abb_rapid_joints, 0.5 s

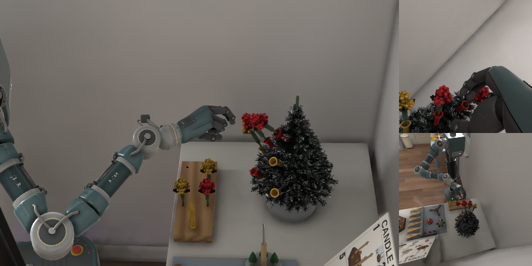R joints 40 54 -44 111 0 -33 56, 658 -174 323, 75 9 -66, 62 25 74, 40, tips 15 19 124, 24 74 125, 7 74 125, -10 40 66, -22 39 59. Torso joints 700. Camera 466 -1380 1530, 7 70 -71, 98 -17 -6
MoveAbsJ [39.7,54.2,-44.4,110.9,-0.3,-33.3,56.2], vmax, fine, tool0;
g_MoveTo 40.0;
Set_thumb [15.1,19.2,124.5];
Set_index [23.6,74.0,125.1];
Set_middle [6.6,74.4,125.1];
Set_ring [-10.1,40.3,65.7];
Set_little [-21.5,39.2,59.4];
Set_torso [700.5];

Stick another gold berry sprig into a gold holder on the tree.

MoveAbsJ [38.7,51.5,-52.5,112.6,10.7,-43.5,53.6], vmax, fine, tool0;
g_MoveTo 40.4;
Set_thumb [15.2,19.3,124.5];
Set_index [23.6,73.4,125.0];
Set_middle [6.6,74.5,125.1];
Set_ring [-10.1,40.3,65.8];
Set_little [-21.0,39.4,59.0];
